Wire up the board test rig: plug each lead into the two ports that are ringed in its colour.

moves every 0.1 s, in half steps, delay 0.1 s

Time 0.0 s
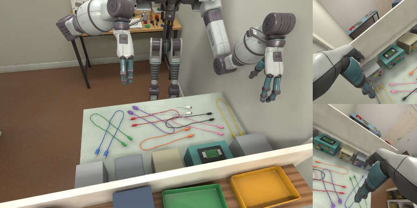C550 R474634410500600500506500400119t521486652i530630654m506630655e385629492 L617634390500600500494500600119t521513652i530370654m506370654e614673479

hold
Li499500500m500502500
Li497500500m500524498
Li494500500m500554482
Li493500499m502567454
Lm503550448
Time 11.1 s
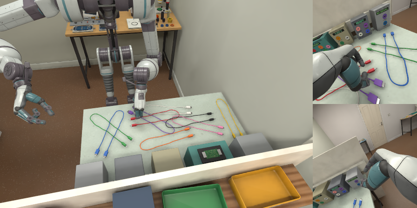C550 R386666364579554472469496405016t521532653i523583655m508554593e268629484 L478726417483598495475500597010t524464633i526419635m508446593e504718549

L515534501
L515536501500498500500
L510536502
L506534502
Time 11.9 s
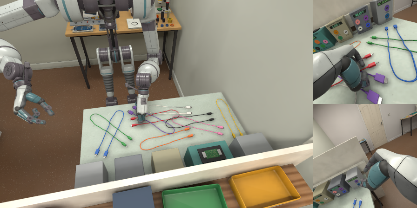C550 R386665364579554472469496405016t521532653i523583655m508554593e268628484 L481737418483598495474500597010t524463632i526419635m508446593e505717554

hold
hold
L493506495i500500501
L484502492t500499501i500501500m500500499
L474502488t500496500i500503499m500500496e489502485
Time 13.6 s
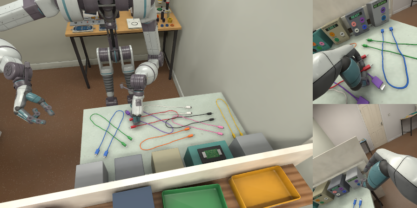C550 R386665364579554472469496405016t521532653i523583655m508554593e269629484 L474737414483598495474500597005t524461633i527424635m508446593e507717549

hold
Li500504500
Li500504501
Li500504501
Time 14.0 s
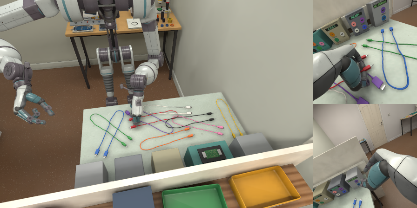C550 R386666364579554472469496405016t521532653i523583655m508554593e269629484 L474737414483598495474500597005t524463632i527428635m508446593e507717549

Lt500500501i500501500
Lt501496500i501502498m500500497
Lt501494499i501504497m500501496
Lt501493499i501506498
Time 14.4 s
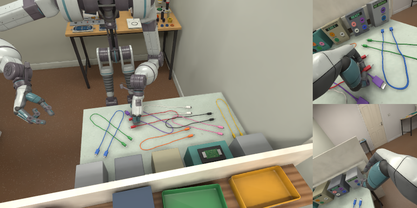C550 R386666364579554472469496405016t521532653i523583655m508554593e269629484 L474737414483598495474500597003t524462632i527431635m509446592e507717549

Li501506498m500500496
Lt501494499m500500496
Lt501493499i501506498m500500496
Li501506497m500500496
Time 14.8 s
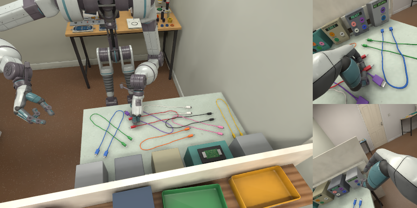C550 R386665364579554472469496405016t521532653i523583655m508554593e269629484 L474737414483598495474500597001t524460632i528432635m509446587e507717549

hold
Lt501495499i500502498m500500501
Lt501500500i499494499m500500506
Lt500502501i498489500m500500508
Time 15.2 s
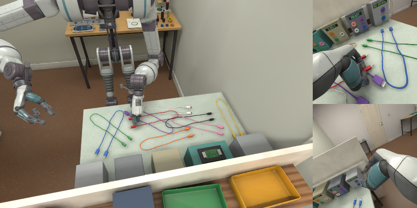C550 R386665364579554472469496405016t521532653i523583655m508554593e269629484 L474737414483598495474500597000t524460632i528432635m509446584e507717549

Lt500503501i498489500
Lt500503502i499493501
Lt500504502i499496501m500499502
hold
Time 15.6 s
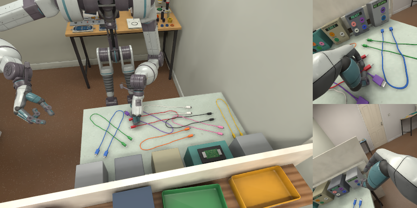C550 R386665364579554472469496405016t521532653i523583655m508554593e269629484 L474737414483598495474500597007t524461632i526421634m509446591e507717549

Lt500504502
L500504500t500503503i500498501
L500502500t500504503
hold
hold
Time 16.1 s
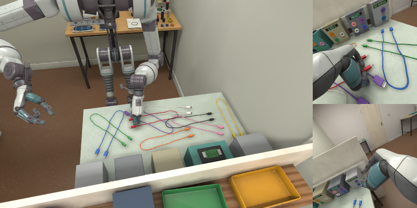C550 R386666364579554472469496405016t521532653i523583655m508554593e269629484 L474737414483598495474500597009t524462633i526420635m509445593e507717549

Li500501500
hold
Li500502500
L495504502i500501500
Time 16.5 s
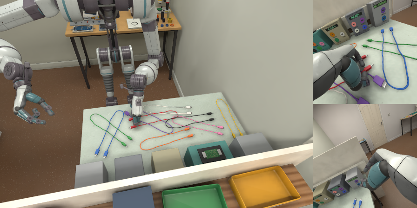C550 R386665364579554472469496405016t521532653i523583655m508554593e269629484 L474737414483598495474500597009t524462633i526420636m509445593e507717549

L489504500
L485504499
L482504497
L484504498
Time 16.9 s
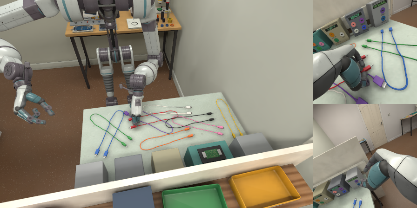C550 R386665364579554472469496405016t521532653i523583655m508554593e269629484 L473737414483598495474500597009t524463633i526421636m509445593e506718548

L487506500
L496508500
hold
Lt501502502i500501500
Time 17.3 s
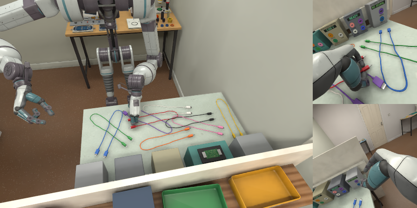C550 R386665364579554472469496405016t521532653i523583655m508554593e269629484 L471737413483598495474500597010t523463633i526421636m509445593e505718548

Lt501497501i501505500
Lt501496500
Li501505500
Lt500502500i500505500
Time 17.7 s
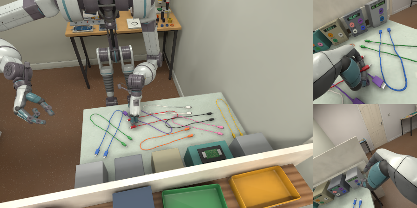C550 R386665364579554472469496405016t521532653i523583655m508554593e269629484 L471737414483598495474500597006t524461633i527425636m509445593e505718548

Li500505500
Lt501500500i500502499
Lt501495499i501503498m500500497
Lt501492498i501505497m500501496
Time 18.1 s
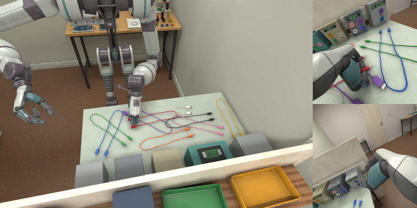C550 R386666364579554472469496405016t521532653i523583655m508554593e269629484 L471737413483598495474500597004t524462632i527429635m509445593e505718548

hold
Lt501494499i501505498m500500496
Lm500500496
Lm500500496
